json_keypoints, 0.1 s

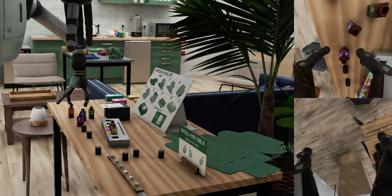R 365 -302 499, 0 0 -100, 0 100 0, 126, tips 0 -75 145, 23 74 147, 0 74 147, -23 74 147. L 236 674 105, -2 0 -100, 99 17 -2, 53, tips 0 36 145, 23 -102 129, 0 -34 147, -23 -102 129. Base. Camera 487 -1164 566, 5 97 -22, 100 -5 3
{"right": {"points": [365.3, -301.9, 619.0, 365.1, -375.1, 499.1, 365.1, -229.0, 498.9], "thumb": [0.0, -75.3, 145.1], "index": [23.0, 73.7, 146.7], "middle": [0.0, 73.7, 146.7], "ring": [-23.0, 73.7, 146.7]}, "left": {"points": [239.0, 674.3, 225.0, 272.3, 680.5, 104.3, 200.6, 668.4, 105.8], "thumb": [0.0, 36.4, 145.0], "index": [23.0, -102.2, 128.9], "middle": [0.0, -34.0, 146.8], "ring": [-23.0, -102.2, 128.9]}, "base": [0.0, 0.0, 0.000]}

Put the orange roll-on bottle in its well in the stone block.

{"right": {"points": [365.8, -302.3, 618.8, 365.5, -375.4, 498.8, 365.6, -229.3, 498.8], "index": [23.0, 73.6, 146.8], "middle": [0.0, 73.6, 146.8], "ring": [-23.0, 73.6, 146.8]}, "left": {"points": [204.2, 720.8, 220.7, 237.8, 727.5, 100.0, 165.4, 715.1, 101.6], "thumb": [0.0, 37.4, 145.0], "index": [23.0, -102.3, 128.9], "middle": [0.0, -35.1, 146.8], "ring": [-23.0, -102.3, 128.8]}, "base": [0.1, 0.1, 0.000]}
